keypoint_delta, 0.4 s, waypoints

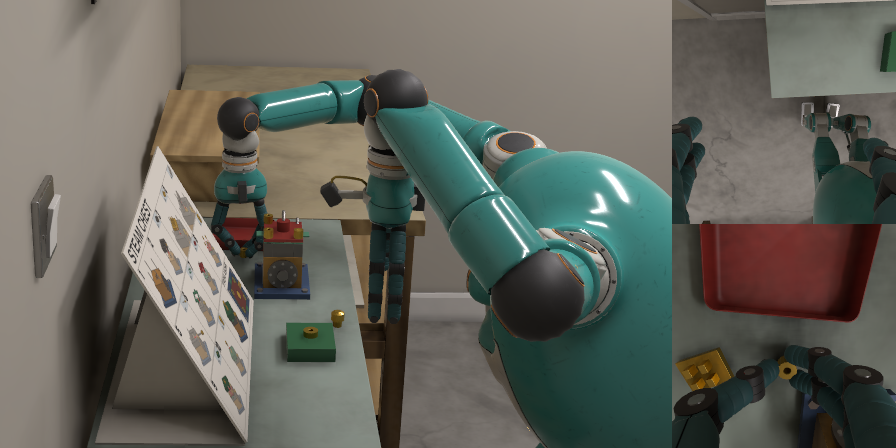R -133 765 1824, 4 100 -1, 99 -4 16, 5, tips 0 -12 145, 12 9 146, -12 11 147. L 84 572 1262, 0 100 1, 4 -1 100, 126, tips 0 75 145, 12 -74 147, -12 -74 147. Camera 792, 2 36 93, 100 -4 0

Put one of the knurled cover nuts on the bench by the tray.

R501511500503499500493500498t500506497i500495498m500493498 L500500500
